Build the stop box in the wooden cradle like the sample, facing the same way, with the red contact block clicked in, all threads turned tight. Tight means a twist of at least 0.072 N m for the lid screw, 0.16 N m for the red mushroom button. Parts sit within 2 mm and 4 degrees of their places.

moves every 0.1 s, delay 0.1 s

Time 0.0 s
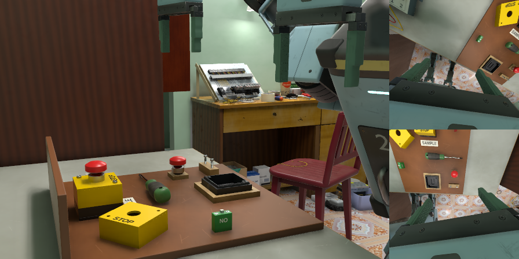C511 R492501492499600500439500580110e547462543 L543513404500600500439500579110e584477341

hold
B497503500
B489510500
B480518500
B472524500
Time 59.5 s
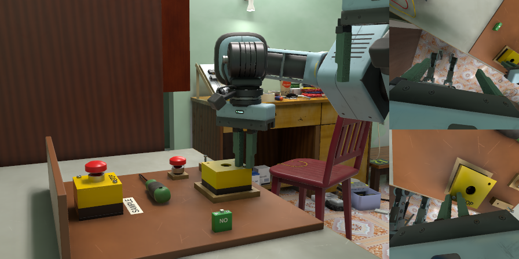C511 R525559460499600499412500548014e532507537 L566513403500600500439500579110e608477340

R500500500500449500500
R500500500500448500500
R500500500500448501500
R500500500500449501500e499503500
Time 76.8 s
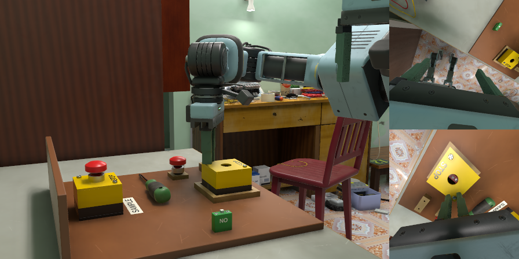C511 R507559468500600500483500402014e535510540 L566513403500600500439500579110e608477340

R500501501500440500500
R500499500500443501500
R500499500500445500500
R500500500500457500500
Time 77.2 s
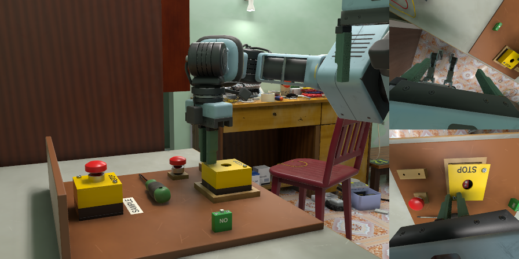C511 R506559468499600500562500422014e535511540 L566513403500600500439500579110e608477340

R500500500500479500500
hold
hold
R500500500500500500486
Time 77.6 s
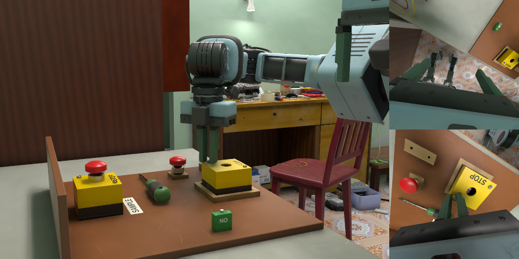C511 R506559468499600500587501451014e535511540 L566513403500600500439500579110e608477340

hold
hold
hold
R500500500500513500500
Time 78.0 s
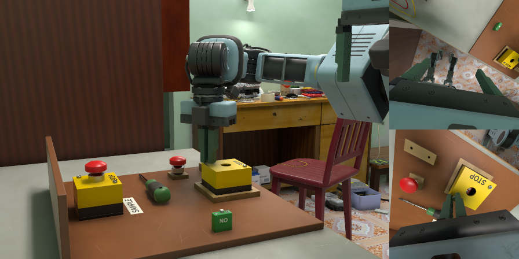C511 R507559468499600500587501451008e535511540 L566513403500600500439500579110e608477340

R500500500500535500500
R500500500500550500500
R500500500500555500500
R500500500500555500500
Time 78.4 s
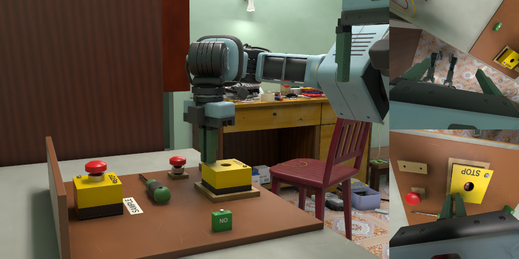C511 R507559468499600500558500419008e535511540 L566513403500600500439500579110e608477340

R500500500500556500500
R500500500500555500500
R500500500500555500500
R500500500500556500500
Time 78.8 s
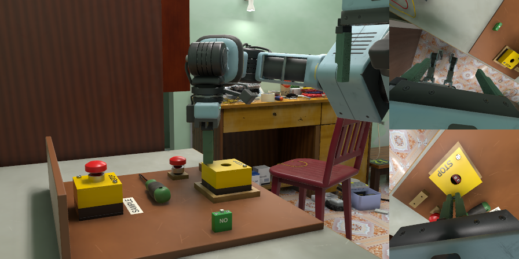C511 R507559468500600500479500402008e535511540 L566513403500600500439500579110e608477340

R499500500500556500500
R500500501500555500500
R500500501500555500500
R500500500500556500500
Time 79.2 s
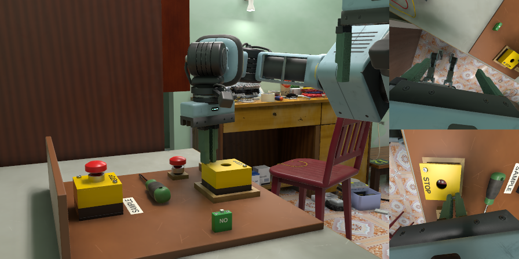C511 R507559468500600499413500450008e535511540 L566513403500600500439500579110e608477340

R500500500501556500500
R500500500501556500500
R500500501500556500500
R500500501500555500500
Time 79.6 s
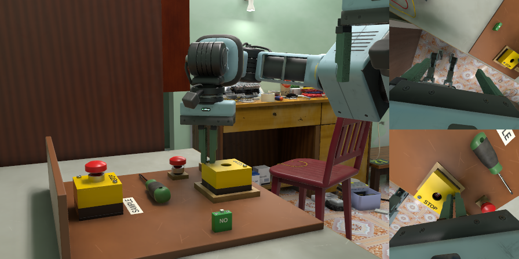C511 R507559468500600500405500531008e535510540 L566513403500600500439500579110e608477340

R500500501500556500500
R500501500500556500500
R500501500501555500500
R500500501501556500500
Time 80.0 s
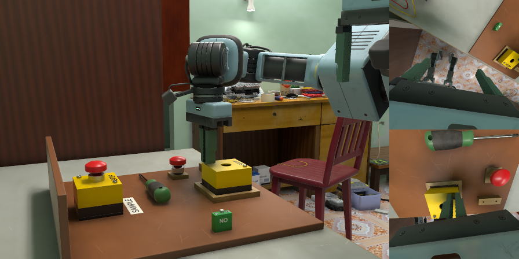C511 R506559468499600499459501591008e535511540 L566513403500600500439500579110e608477340

R500500501500556500500
R500500500500556500500
R500500500500555500500e500503500
R500500500500555500500
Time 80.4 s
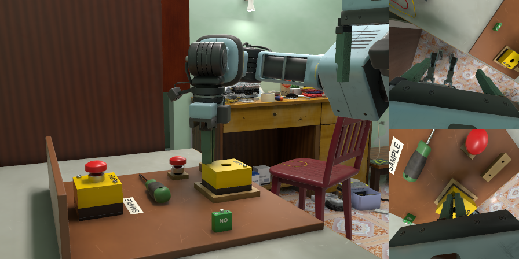C511 R506559468499600500541501591008e535510540 L566513403500600500439500579110e608477340

R500500500500555500500
R500500500500555500500
R500500500500555500500
R500500500500543500510
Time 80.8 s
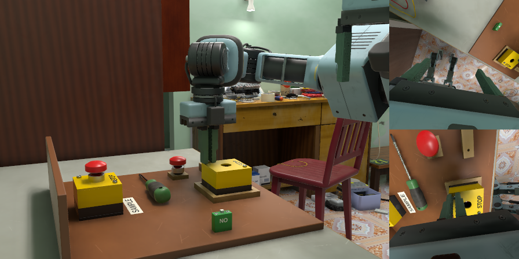C511 R506559468499600500595501532008e535511540 L566513403500600500439501579110e608478340

R500500500500521500506
hold
hold
R500500500500500500500
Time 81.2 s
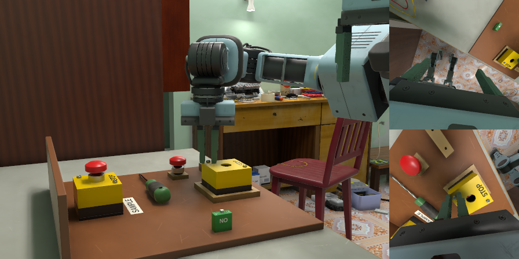C511 R506559468499600500600501492014e535511540 L566513403500600500439500579110e608478340

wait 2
R500500500500477500500
R500500500500453500500
R500500500500445500500
R500500500500445500500
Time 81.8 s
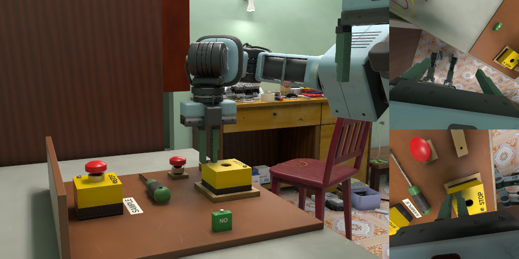C511 R506559468499600500593501536014e535511540 L566513403500600500439500579110e608478340

R500500500500444500500
R500500500500444500500
R500500500500445500500
R500500500500445500500
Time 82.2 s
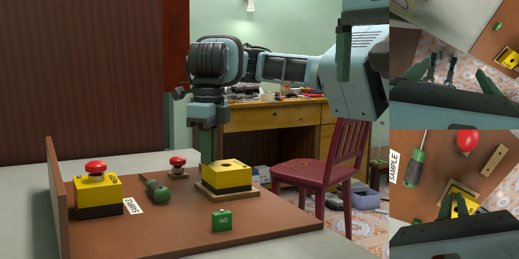C511 R506559468499600500536501593014e535511540 L566513403500600500439500579110e608478340

R500500500500444500500
R500500500500444500500
R500500500500444500500
R500500500500445500500
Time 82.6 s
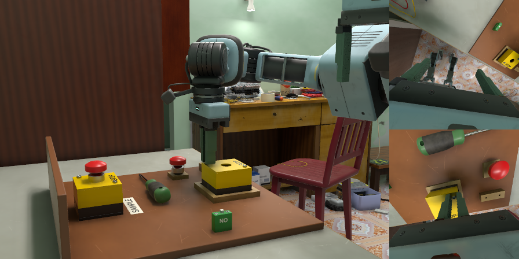C511 R506559468499600499455500589014e535510540 L566513403500600500439500579110e608478340

R500500500500445500500
R500500500500445500500
R500500500500444500500
R500500500500444500500
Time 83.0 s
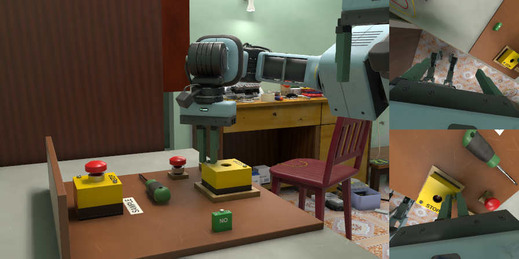C511 R506559468499600499404500527014e535510540 L566513403500600500439500579110e608478340

R500500501500444500500
R500500501500445500500
R500500500500445500500
R500500499500445500500
